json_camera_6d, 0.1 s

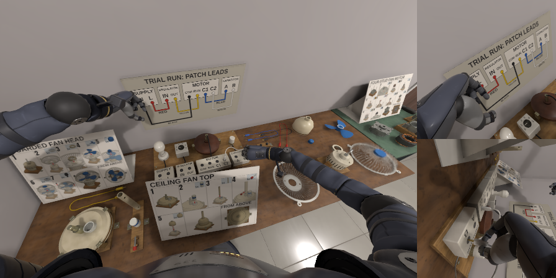R 207 71 786, -26 -16 95, -96 16 -23, 1, tips 15 35 124, 17 57 125, 7 45 63, -11 43 56, -22 42 51. L -250 -97 526, 26 36 90, 0 93 -38, 14, tips 15 -26 124, 15 -68 126, 6 -43 74, -10 -40 66, -21 -39 60. Base. Head 0 50. Camera 735, 0 -64 -76
{"right": {"position": [0.207, 0.071, 0.786], "rotation": [0.116, 0.973, 0.199, -0.959, 0.162, -0.232], "gripper": 0.001, "thumb": [0.015, 0.035, 0.124], "index": [0.017, 0.057, 0.125], "middle": [0.007, 0.045, 0.063], "ring": [-0.011, 0.043, 0.056], "little": [-0.022, 0.042, 0.051]}, "left": {"position": [-0.250, -0.097, 0.526], "rotation": [0.966, -0.098, -0.239, 0.000, 0.927, -0.376], "gripper": 0.014, "thumb": [0.015, -0.026, 0.124], "index": [0.015, -0.068, 0.126], "middle": [0.006, -0.043, 0.074], "ring": [-0.010, -0.040, 0.066], "little": [-0.021, -0.039, 0.060]}, "base": [0.000, 0.000, 0.000], "head": [0.001, 0.871]}

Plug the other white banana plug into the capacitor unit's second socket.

{"right": {"position": [0.207, 0.073, 0.787], "rotation": [0.118, 0.974, 0.195, -0.959, 0.163, -0.231], "gripper": 0.000, "thumb": [0.019, 0.051, 0.119], "index": [0.019, 0.041, 0.119], "middle": [0.007, 0.045, 0.063], "ring": [-0.011, 0.043, 0.055], "little": [-0.022, 0.042, 0.051]}, "left": {"position": [-0.250, -0.097, 0.527], "rotation": [0.966, -0.098, -0.239, 0.001, 0.926, -0.376], "gripper": 0.014, "thumb": [0.015, -0.026, 0.124], "index": [0.015, -0.068, 0.126], "middle": [0.006, -0.043, 0.074], "ring": [-0.010, -0.040, 0.066], "little": [-0.021, -0.039, 0.060]}, "base": [0.000, 0.000, 0.000], "head": [0.001, 0.870]}
